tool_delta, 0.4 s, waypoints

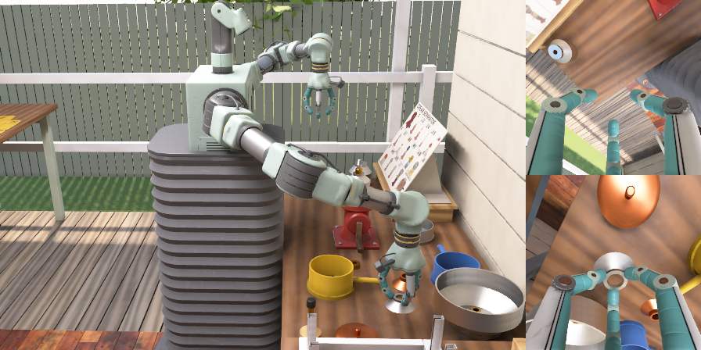R 335 771 1146, 0 100 0, -9 0 100, 29, tips 0 -20 146, 22 13 146, -19 11 146. L 200 512 1952, 0 100 0, -15 0 -99, 55, tips 0 36 147, 31 -17 147, -31 -18 146. Base. Camera 861, 0 36 93, 100 1 0

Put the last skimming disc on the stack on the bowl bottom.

R499542393500500491485t500510496i487492494m513493494 L500500500500500500501t500500500i500500499m500500500 B500500500
